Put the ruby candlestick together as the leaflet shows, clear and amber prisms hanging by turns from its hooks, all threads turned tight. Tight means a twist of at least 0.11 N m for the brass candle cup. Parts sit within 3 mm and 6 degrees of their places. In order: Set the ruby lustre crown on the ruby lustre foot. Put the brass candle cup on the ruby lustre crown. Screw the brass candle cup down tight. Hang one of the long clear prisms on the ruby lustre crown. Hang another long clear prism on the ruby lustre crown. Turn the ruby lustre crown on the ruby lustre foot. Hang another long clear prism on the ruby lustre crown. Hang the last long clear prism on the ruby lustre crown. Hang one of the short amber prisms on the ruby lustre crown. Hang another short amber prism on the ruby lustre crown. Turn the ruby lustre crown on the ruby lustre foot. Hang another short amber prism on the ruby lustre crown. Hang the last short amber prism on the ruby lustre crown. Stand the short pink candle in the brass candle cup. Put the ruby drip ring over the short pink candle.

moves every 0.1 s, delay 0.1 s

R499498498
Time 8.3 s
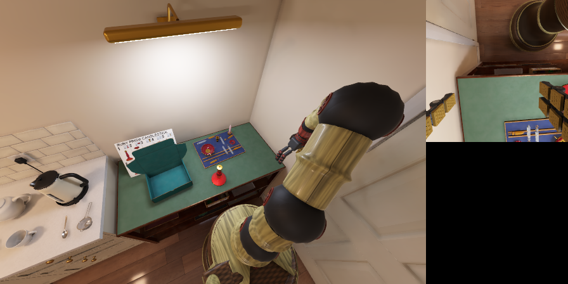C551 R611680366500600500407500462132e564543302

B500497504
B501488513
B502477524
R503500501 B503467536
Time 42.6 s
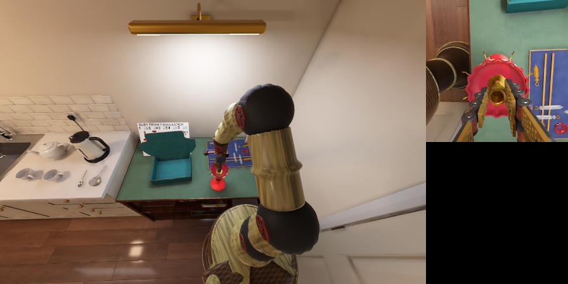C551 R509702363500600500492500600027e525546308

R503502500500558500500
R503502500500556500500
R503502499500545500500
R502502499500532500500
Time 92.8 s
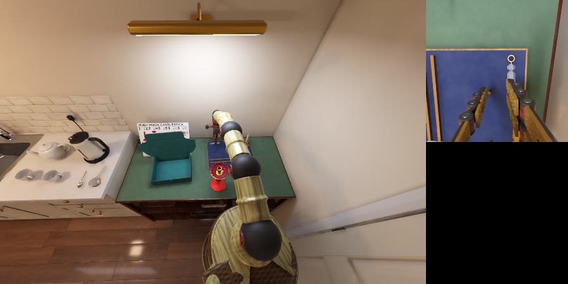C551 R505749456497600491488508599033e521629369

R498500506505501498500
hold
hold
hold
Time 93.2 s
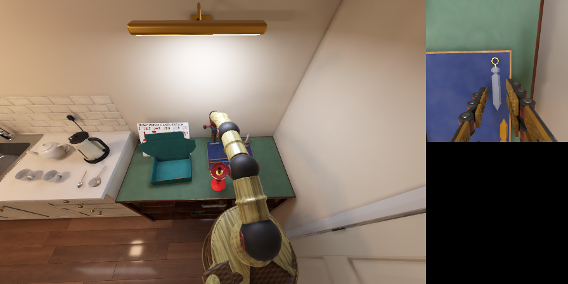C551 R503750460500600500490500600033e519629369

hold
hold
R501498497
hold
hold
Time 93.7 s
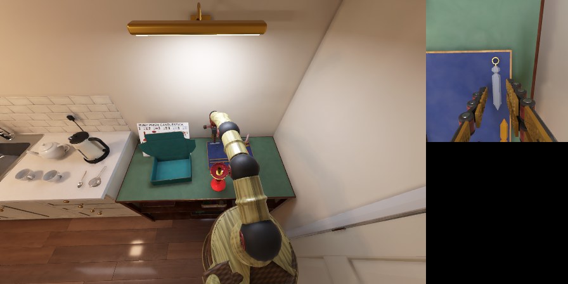C551 R503750460500600500490500600033e519629369

hold
R500504498
R500510498
R499515497
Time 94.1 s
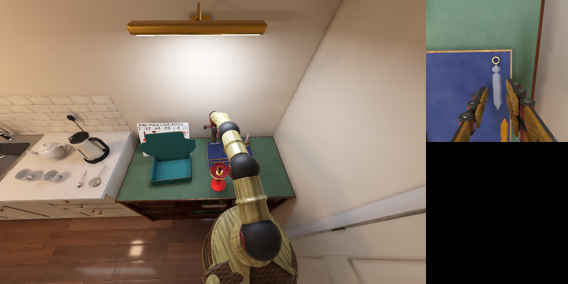C551 R503750460500600500490500600033e519629369

R499516498
R499515497
R500510498501500501500
R500506498
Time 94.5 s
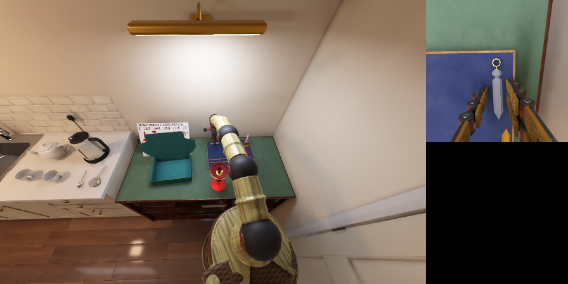C551 R503758459500600499490501600033e518636369

R501504498
hold
hold
R500500498500500500467
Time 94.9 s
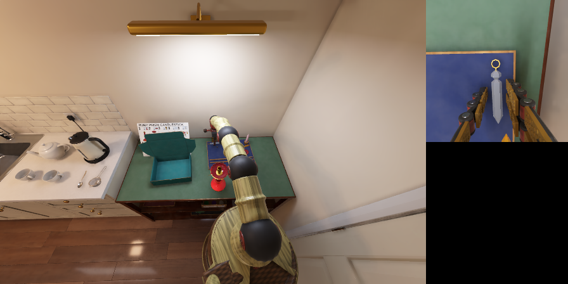C551 R503760460500600500490500600033e519638370

hold
hold
hold
hold
hold
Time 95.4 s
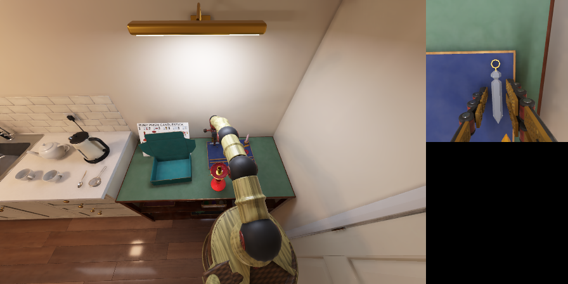C551 R503760460500600500490500600030e519638370

hold
hold
hold
hold
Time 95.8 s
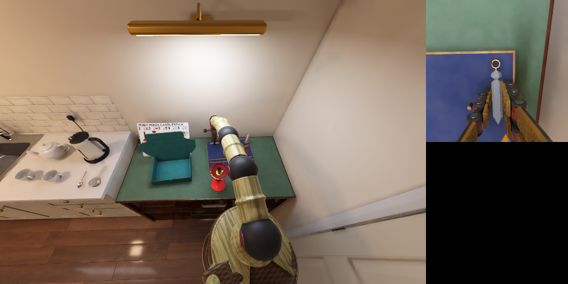C551 R503760460500600500490500599017e519638370

hold
hold
R500496497
R501491496
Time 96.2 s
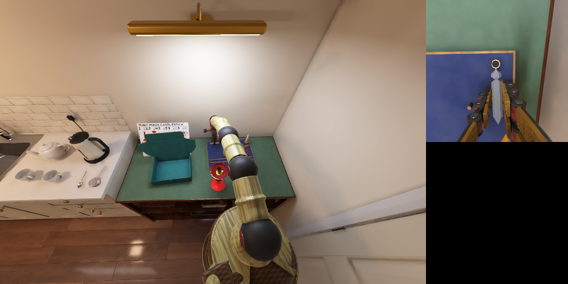C551 R503760460500600500490500600016e519638370

R502482495499498499500
R504474492498495498500
R506467486496491497500
R509463479494487496500
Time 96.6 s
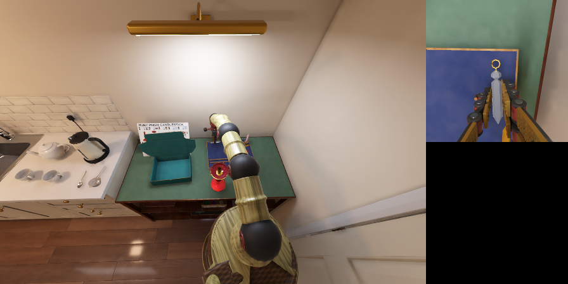C551 R504753457501600499485502599016e519631369

R511459473492482495500
R512459467489478494500
R510459464488476493500
R508459463487475493500
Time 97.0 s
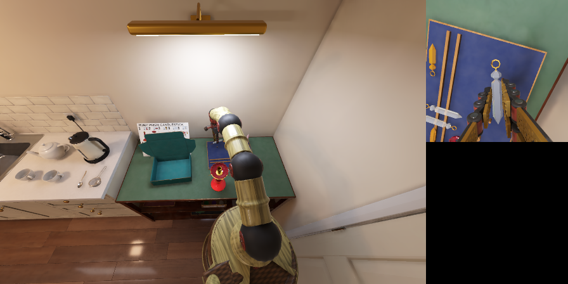C551 R509737446510599488459515590016e518614366

R504460462487475493500
R501461460486474492500
R498462459485473492500
R495464458485473492500
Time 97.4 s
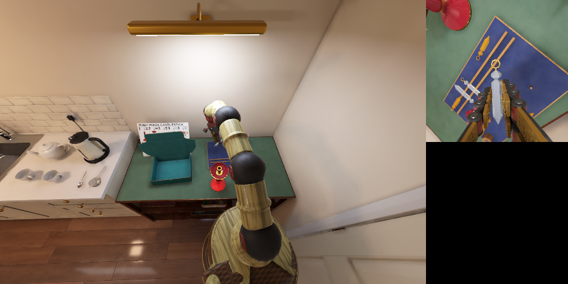C551 R510721429527594478431535564016e514599360

R492467457484473492500
R489469456483473491500
R486471456482473491500
R483474456482473491500
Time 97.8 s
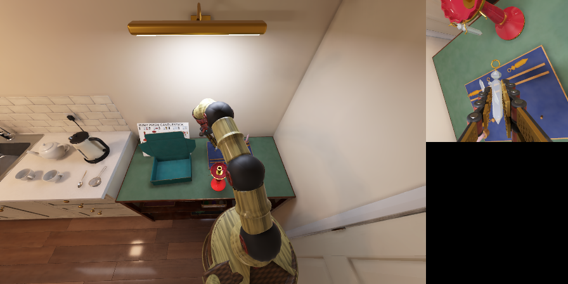C551 R506707411547584473418553522016e505588352

R480478456481473491500
R479482456480474490500
R477487457480475490500
R476491459481475490500
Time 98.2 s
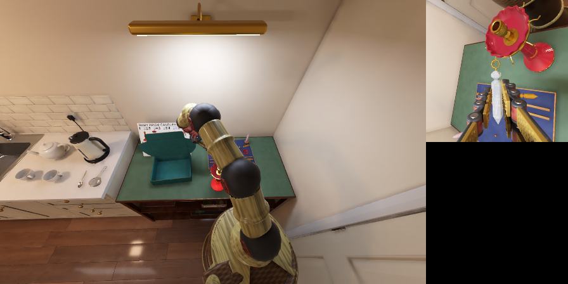C551 R498699393568569475427563474016e493583343

R477494461481476489500
R478498462480477488500
R478503463480477488500
R480508465480478487500
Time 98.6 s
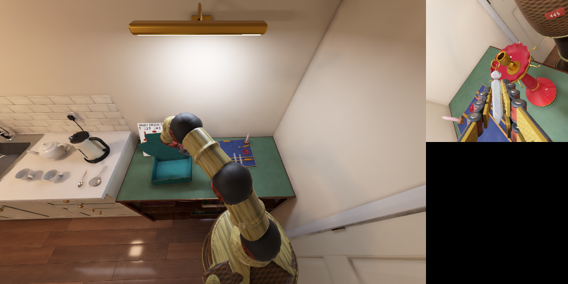C551 R487698377585550486454559434016e478585334

R483512467481479487500
R486517469481480486500
R491522472481481485500
R496526475482481484500
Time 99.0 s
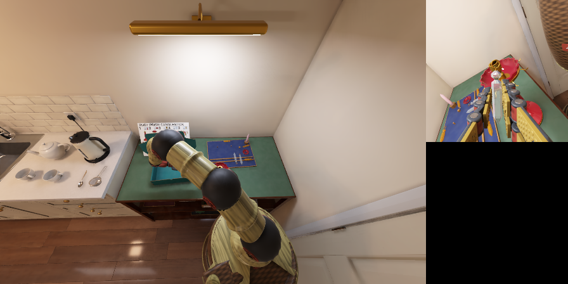C551 R480704364595529504491542410016e463596325

R502531479482482484500
R507534481483483484500
R511533485485485485500
R513529489488488487500
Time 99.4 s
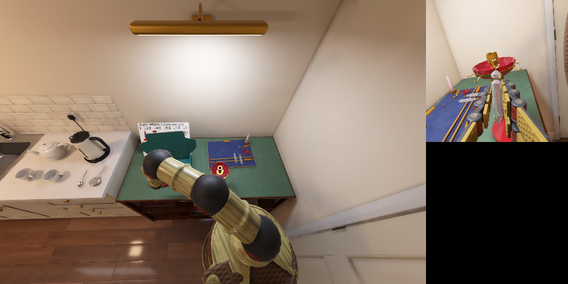C551 R480719355597509524522515404016e451614317

R512521493492492491500
R509514496495495495500
R505506498497497498500
hold
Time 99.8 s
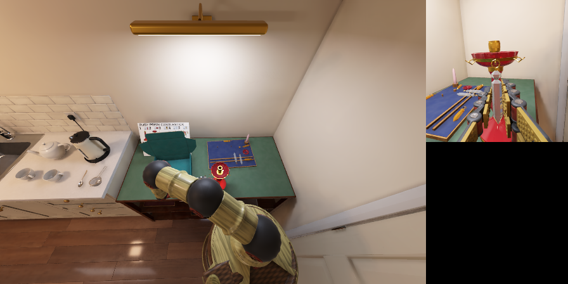C551 R484727353594500534534501406016e447628314

hold
hold
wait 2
R502498501
hold
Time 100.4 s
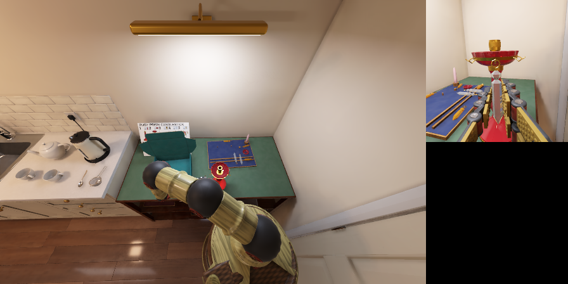C551 R484728353594500535535500406016e447628313

hold
R502499500
hold
hold
R505497500
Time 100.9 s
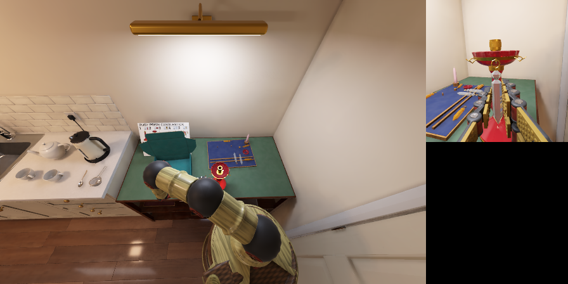C551 R484728353594500535535500406016e447628314

R508497502
R512497504
R513498504
R512499503
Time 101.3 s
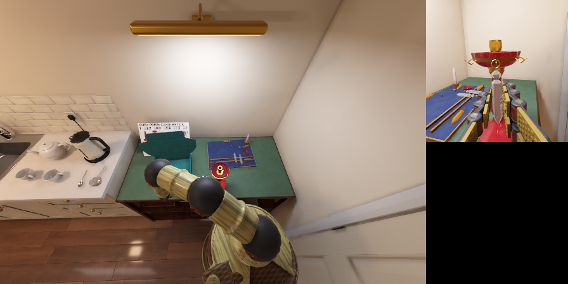C551 R488727355594500535535500406016e448627315

R509500502
R506501501
R505502501
R504502501
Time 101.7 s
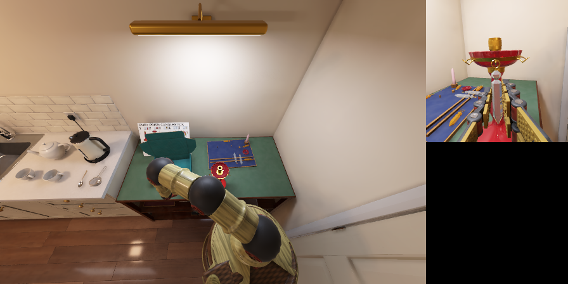C551 R491728355594500535535500406016e449627317

R502501500
hold
hold
hold
R502499500500499500517
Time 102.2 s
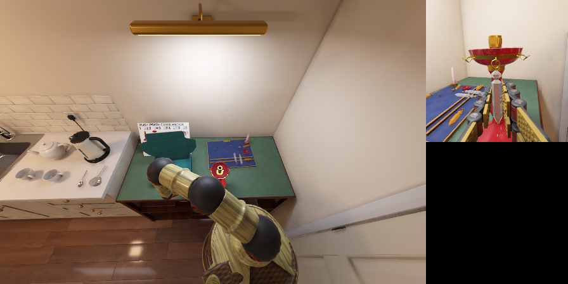C551 R491729356594500535535500406016e449628317

hold
hold
hold
hold
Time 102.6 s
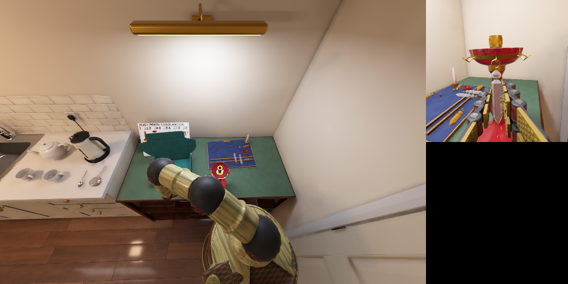C551 R491729356594500535535500406017e449629317

hold
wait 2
R501498499
hold
hold
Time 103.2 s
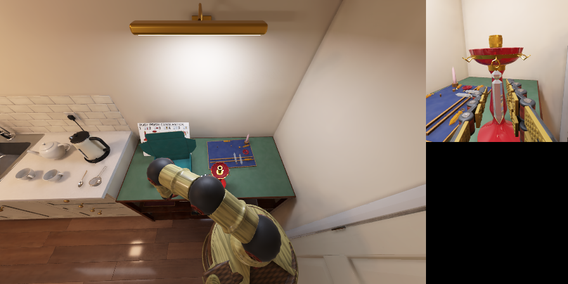C551 R491729356594500535535500406033e449628317

R498498498
R495498497500501501508
R490498495499501501500
R486497495498502502520
R484496496496505504500
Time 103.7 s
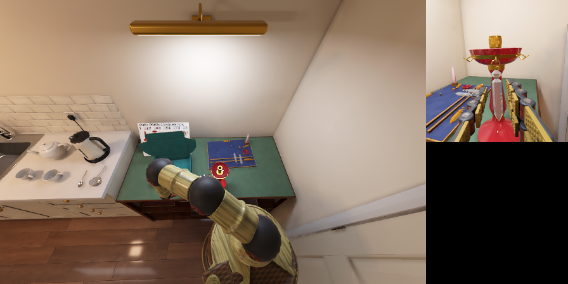C551 R488729355594501535535500406033e448628316

R485494499494508507532
R490491503491511510500
R494488506489513513531
R496487507489514515500
